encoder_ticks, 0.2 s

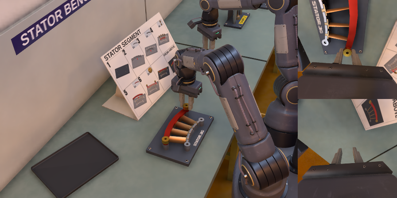R joints -24 18 -44 88 -7 72 108, 442 -359 150, 0 0 -100, 83 -56 0, 34. L joints -43 42 -5 89 -14 62 129, 420 -58 71, 0 0 -100, 99 -12 0, 26. Torso joints 481. Base. Camera -9 985 1039, 38 -67 -64, -89 -45 -6
1779,2252,1545,3051,1969,2871,3273,34,1561,2530,1986,3059,1894,2757,3515,26,481,0,0,2048

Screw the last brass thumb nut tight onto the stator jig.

1779,2252,1545,3051,1969,2872,3273,34,1602,2528,2047,3062,1850,2764,3282,0,481,0,0,2048
